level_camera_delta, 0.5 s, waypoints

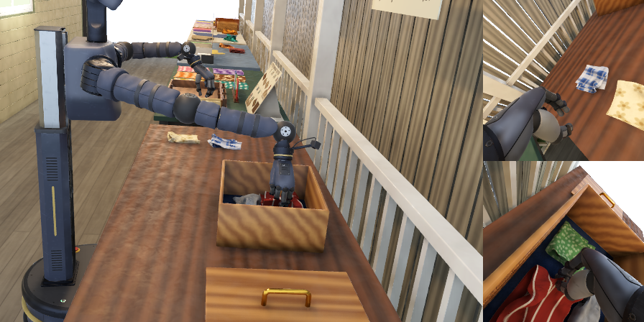R 184 637 1445, -1 97 25, 5 25 -97, 0, tips 16 37 124, 24 49 125, 6 48 125, -10 43 56, -22 42 51. L -140 500 2340, -1 100 0, -91 -1 41, 21, tips 16 -29 124, 23 -65 125, 7 -65 125, -10 -40 66, -21 -39 60. Base. Camera 686, 3 33 94, 100 -8 0

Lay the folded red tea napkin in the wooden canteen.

R499509492497500500500t501517494i497490496m500494496r500499500l500500500 L500500500500500500501i500500500m500500500r500500500l500500500
